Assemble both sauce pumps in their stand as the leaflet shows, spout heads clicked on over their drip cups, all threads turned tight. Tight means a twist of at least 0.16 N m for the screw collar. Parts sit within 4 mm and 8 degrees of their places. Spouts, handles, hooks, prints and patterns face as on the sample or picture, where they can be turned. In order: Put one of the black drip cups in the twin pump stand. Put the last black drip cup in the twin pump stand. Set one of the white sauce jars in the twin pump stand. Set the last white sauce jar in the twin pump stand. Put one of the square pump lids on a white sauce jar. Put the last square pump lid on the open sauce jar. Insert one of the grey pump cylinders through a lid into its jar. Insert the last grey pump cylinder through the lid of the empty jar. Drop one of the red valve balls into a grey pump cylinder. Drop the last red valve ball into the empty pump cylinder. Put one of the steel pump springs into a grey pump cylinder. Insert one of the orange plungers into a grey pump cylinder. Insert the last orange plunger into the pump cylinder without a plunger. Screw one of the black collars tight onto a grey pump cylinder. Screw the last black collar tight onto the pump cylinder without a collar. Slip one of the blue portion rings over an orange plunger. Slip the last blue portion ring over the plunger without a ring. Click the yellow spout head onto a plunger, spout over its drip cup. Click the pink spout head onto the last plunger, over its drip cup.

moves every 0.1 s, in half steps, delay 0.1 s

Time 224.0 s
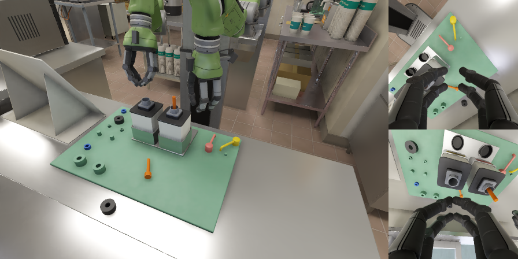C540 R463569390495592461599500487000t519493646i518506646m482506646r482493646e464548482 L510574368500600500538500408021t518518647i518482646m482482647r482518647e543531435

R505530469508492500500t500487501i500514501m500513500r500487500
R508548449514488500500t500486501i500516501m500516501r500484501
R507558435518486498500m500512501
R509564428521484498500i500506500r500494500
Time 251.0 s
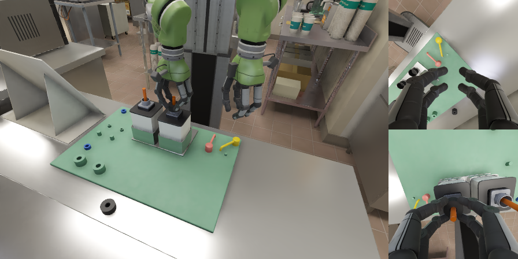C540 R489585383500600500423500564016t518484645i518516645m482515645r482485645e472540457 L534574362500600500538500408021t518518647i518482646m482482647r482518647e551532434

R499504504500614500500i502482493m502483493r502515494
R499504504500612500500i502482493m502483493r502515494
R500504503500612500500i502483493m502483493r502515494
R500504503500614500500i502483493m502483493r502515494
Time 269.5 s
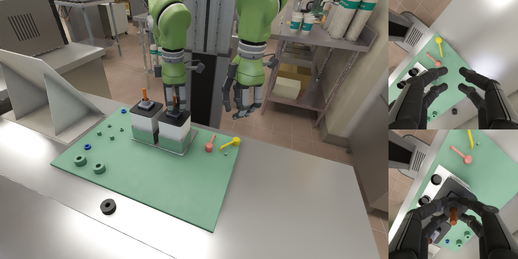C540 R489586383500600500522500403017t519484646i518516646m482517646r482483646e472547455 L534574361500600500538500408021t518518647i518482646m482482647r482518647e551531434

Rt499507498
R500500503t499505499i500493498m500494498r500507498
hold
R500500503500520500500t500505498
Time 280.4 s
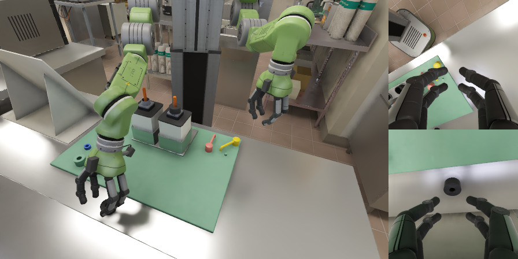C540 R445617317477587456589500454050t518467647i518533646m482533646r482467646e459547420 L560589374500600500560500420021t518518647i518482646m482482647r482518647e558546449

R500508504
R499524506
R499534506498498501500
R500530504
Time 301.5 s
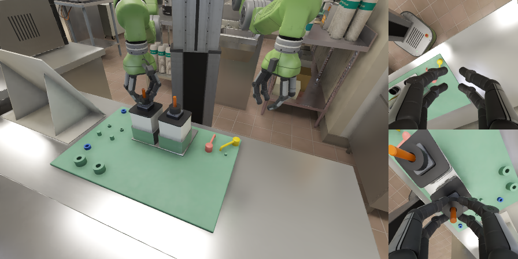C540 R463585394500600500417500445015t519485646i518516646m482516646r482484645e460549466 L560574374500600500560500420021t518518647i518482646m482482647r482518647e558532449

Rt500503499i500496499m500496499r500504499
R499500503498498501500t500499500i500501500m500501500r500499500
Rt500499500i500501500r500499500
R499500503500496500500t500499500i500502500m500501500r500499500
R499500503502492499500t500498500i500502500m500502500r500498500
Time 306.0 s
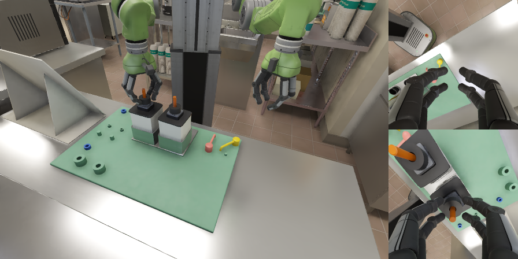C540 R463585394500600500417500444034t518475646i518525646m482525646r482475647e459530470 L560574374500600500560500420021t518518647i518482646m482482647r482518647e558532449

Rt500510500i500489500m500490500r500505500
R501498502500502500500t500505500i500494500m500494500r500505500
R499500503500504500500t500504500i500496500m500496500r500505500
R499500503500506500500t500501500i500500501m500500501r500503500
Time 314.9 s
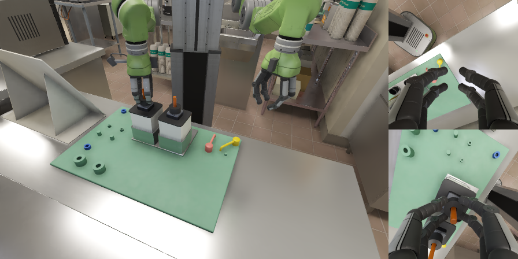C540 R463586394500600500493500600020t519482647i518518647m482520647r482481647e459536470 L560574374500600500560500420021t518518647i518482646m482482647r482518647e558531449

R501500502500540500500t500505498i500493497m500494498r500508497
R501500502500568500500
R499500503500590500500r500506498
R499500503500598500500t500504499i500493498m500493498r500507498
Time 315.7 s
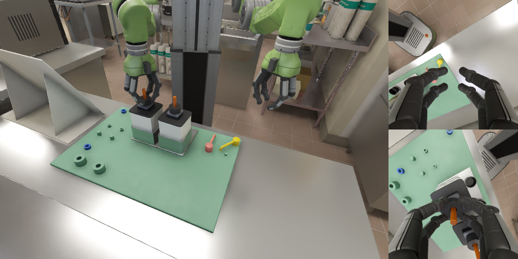C540 R463586394500600500587500550015t519485646i518516646m482519646r482483646e460543469 L560574375500600500560500420021t518518647i518482646m482482647r482518647e558531449

R498500501500602500500r500509497
R498500501500600500500
R498500501500600500500e500506496
R499500503500602500500
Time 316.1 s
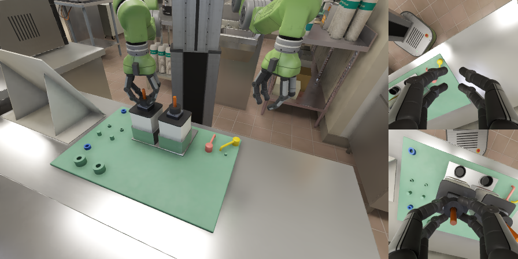C540 R463586394500600500598500478015t519485646i518516646m482519646r482483646e460546468 L560575375500600500560500420021t518518647i518482646m482482647r482518647e558531449

R499500503500598500500e500500500
R499500503500582500500
R499500503500560500500
R498500501500534500500t499503499i500493498m500493498r500508498
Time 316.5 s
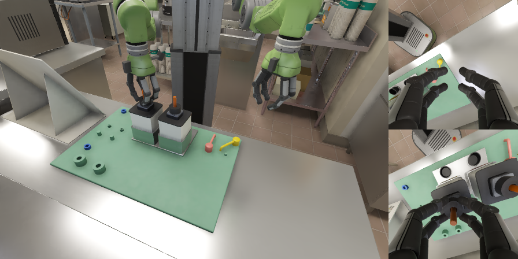C540 R463586394500600500564500423015t519485646i518516646m482519646r482483646e460547467 L560574375500600500560500420021t518518647i518482646m482482647r482518647e558531449

Rt499504499m500492498
Ri500492497r500509497
Rt500505498
R499500503500502500500t500507497i500490496m500489496r500511495
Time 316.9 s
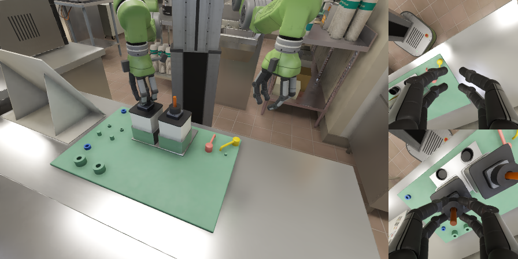C540 R463586394500600500557500418015t518485646i518516646m482519646r482483646e460547467 L560575375500600500560500420021t518518647i518482646m482482647r482518647e558531449

R499500503500518500500t500511495i500484493m500483493r500517493
R498500501500530500500i500483493m500481493r500518493
R498498501500524500500i500483493r500518493
Rt500511496
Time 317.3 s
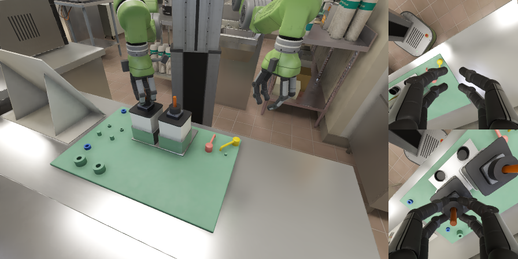C540 R463586394500600500544500410013t519486645i518515645m482518646r482484646e460548467 L560575374500600500560500420021t518518647i518482646m482482647r482518647e558531449

hold
hold
R499500503498512501500t499514494i500478491m500479491r500523490
R499500503498522501500t499515493i500477490m500477490r500524489e499498498
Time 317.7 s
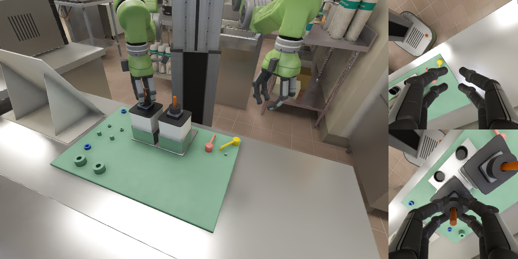C540 R463586394500600500540500409013t519486645i518515645m482517646r482484646e460548467 L560574375500600500560500420021t518518647i518482646m482482647r482518647e558531449

R498498501500518500500
Ri500477489
hold
hold
R497500502500512500500t500518491i500473486m500473487r500528486
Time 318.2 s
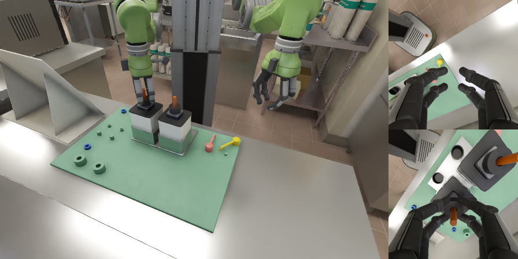C540 R464586394500600500534500406012t519487645i518515645m482517645r482484646e460548467 L560575375500600500560500420021t518518647i518482646m482482647r482518647e558531450

R497500502500522500500i500472485m500472486r500529485
R497500502498518501500i500472485
Re501488502
hold
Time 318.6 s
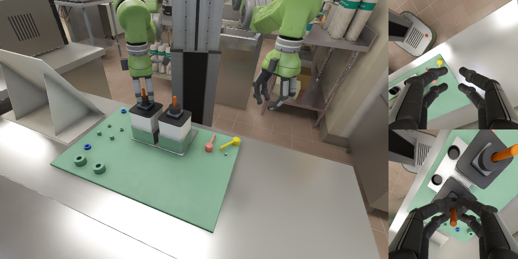C540 R464586394500600500525500403007t520490644i518513645m482517645r482484646e460548467 L560575375500600500560500420021t518518647i518482646m482482647r482518647e558531449

hold
R497500502500490500500t499514493i500474486r500529485
R497500502500478500500t499507496i500483491m500481491r500520491
R497500502500482500500t499493501i500500498m500497498r500503498
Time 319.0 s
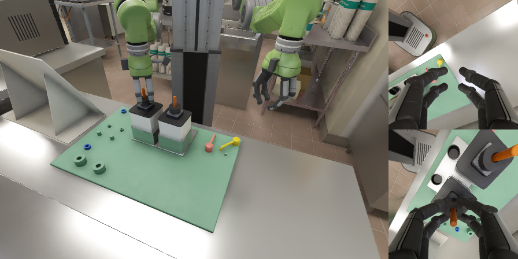C540 R464586394500600500530500405007t520490644i518513645m482517645r482484646e460547467 L560575375500600500560500420021t518518647i518482646m482482647r482518647e558531450

R498498504500490500500t499484503i500513501m500509501r500490501
Rt499483503i500515502m500512501r500489501
R499498503t499483503i500516503m500512502r500489501
R501496502t499493501i500508501m500506501r500494500
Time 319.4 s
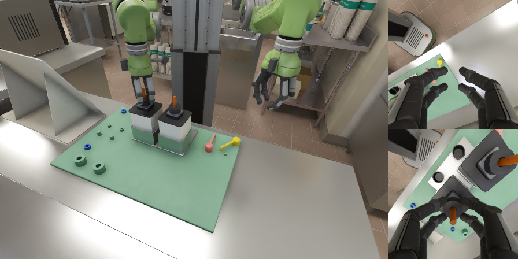C540 R463586394500600500537500407034t519475646i518524646m482525646r482475646e460547468 L560574374500600500560500420021t518518647i518482646m482482647r482518647e558531449

R501494502t500499500i500502500m500501500r500499500
Rt500502500i500499500
Ri500498500
hold
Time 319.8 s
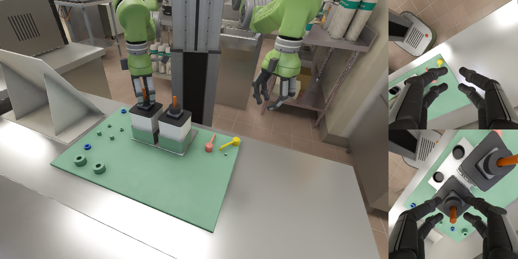C540 R463586394500600500537500407040t518472647i518528647m482528646r482472647e460547467 L560574374500600500560500420021t518518647i518482646m482482647r482518647e558531450

hold
R499482503t500503500i500497500m500498500r500503500
R499462503t500505499i500494499m500495499r500505499
R498438504t500511497i500485496m500485496r500515496
R491424512500504504500t500503499i500497499m500498499r500503499
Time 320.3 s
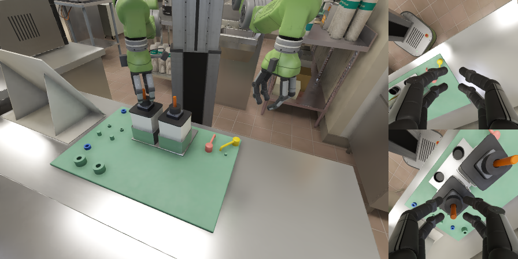C540 R463580394500600500537500407033t518475646i518524646m482525646r482475646e460542467 L560575374500600500560500420021t518518647i518482646m482482647r482518647e558531450

R471432532496510512500t500498501i500503501m500503501r500497501
R453456553493516519500
R443498563495518522500
R443536563496518524500
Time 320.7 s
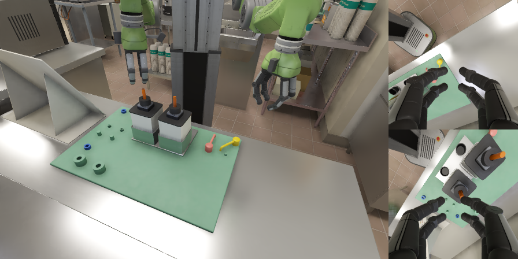C540 R456568401491599496529499404032t518476647i518524646m482525646r482476646e459537476 L560575374500600500560500420021t518518647i518482646m482482647r482518647e558531450

R444562558496518524500t500499500i500501500
R450572552496516521500
R452576548498516520500
R455576549498514520500
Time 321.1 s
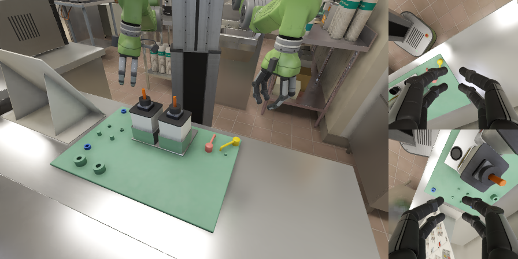C540 R444582413475597495517500401034t518475647i518525647m482525646r482475646e459549489 L560574375500600500560500420021t518518647i518482646m482482647r482518647e558531449

R454574552498514520500
R454574552498516520500
R453574550498516520500
R455574549499514517500
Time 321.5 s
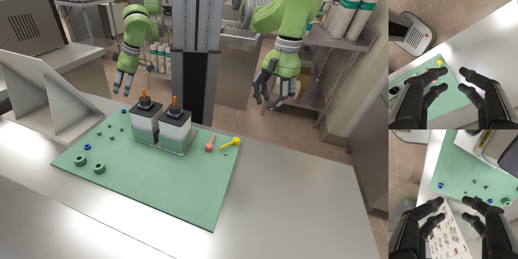C540 R434598423461592498506500400034t518475647i518525647m482525646r482475646e459555501 L560574375500600500560500420021t518518647i518482646m482482647r482518647e558531449

R461572543501512516500
R469566533499510514500
R480550522499506510500
R488534515
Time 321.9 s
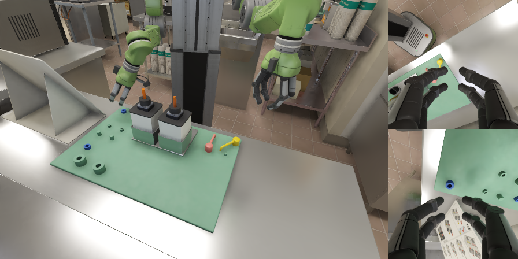C540 R426612431451587502497500400034t518475647i518525647m482525646r482475646e460557507 L560575374500600500560500420021t518518647i518482646m482482647r482518647e558531449

R496516509499502503500
hold
R501498502500500500500
hold
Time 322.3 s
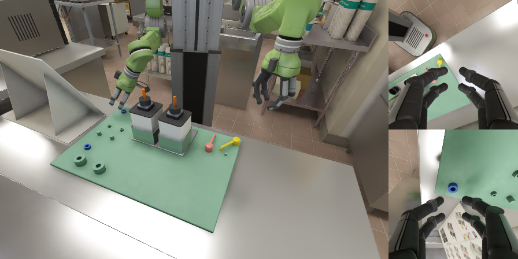C540 R425616432449586502496500400034t518475647i518525647m482525646r482475646e460557508 L560574375500600500560500420021t518518647i518482646m482482647r482518647e558531449

hold
R501516502
R501532502
R501534502
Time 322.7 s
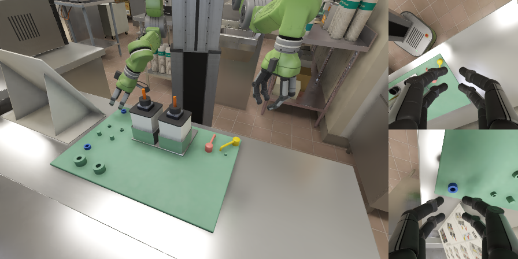C540 R425618432450586502496500400034t518475647i518525647m482525646r482475646e460558508 L560574375500600500560500420021t518518647i518482646m482482647r482518647e558531449

R501524502
R499516503
R500512500
hold
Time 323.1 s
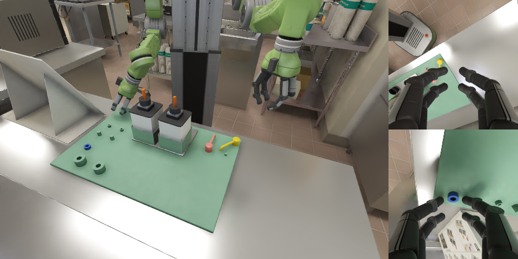C540 R425623432450586502496500400034t518475647i518525647m482525646r482475646e460558507 L560574374500600500560500420021t518518647i518482646m482482647r482518647e558531449

hold
R500502504
hold
Rt500503499i500498500m500498500r500502500
R499500503t500505500i500496500m500492500r500505500
Rm500494500
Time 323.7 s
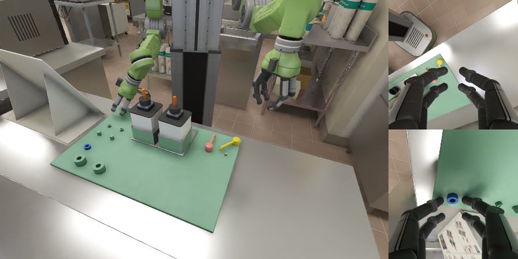C540 R425623432450586502496500400032t518476646i518524646m482524646r482476646e460558507 L560575374500600500560500420021t518518647i518482646m482482647r482518647e558531449

Rt500504500i500495500r500505500
R500500504t500505500i500495500m500496500r500505500
Ri500495500
Rt500503500i500495500r500503500
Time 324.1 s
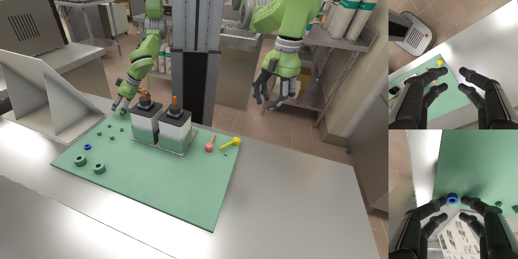C540 R425623432450586502496500400023t518482647i518521647m482518646r482482646e460558507 L560575374500600500560500420021t518518647i518482646m482482647r482518647e558531449

Ri500497499m500498499r500502499
Rt500505498i500491497m500493498r500507498
R501498502t500509497i500486495m500488496r500512496
R502482499500498500500t500508497i500488496m500490497r500510497
